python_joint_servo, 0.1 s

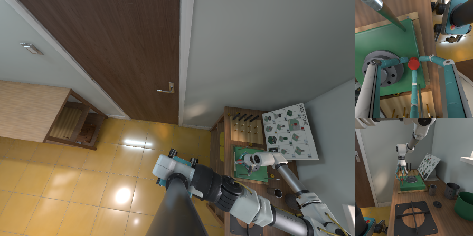R joints 37 98 -69 121 -102 60 146, 270 -418 73, 0 1 -100, 47 88 0, 38, tips 0 -25 198, 24 11 199, -21 15 199. Torso joints 439. Base. Camera 30 10 1139, 34 15 -93, 39 -92 -1
arm.servo_j([0.651, 1.703, -1.207, 2.113, -1.782, 1.042, 2.549])
arm.gripper.move(0.038)
arm.move_thumb(0.000, -0.025, 0.198)
arm.move_index(0.024, 0.011, 0.199)
arm.move_middle(-0.021, 0.015, 0.199)
torso.move(0.439)
base.move(0.000, 0.000, 0.000)

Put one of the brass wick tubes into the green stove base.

arm.servo_j([0.653, 1.707, -1.204, 2.117, -1.777, 1.047, 2.548])
arm.gripper.move(0.042)
arm.move_thumb(0.000, -0.027, 0.199)
arm.move_index(0.024, 0.013, 0.199)
arm.move_middle(-0.024, 0.015, 0.200)
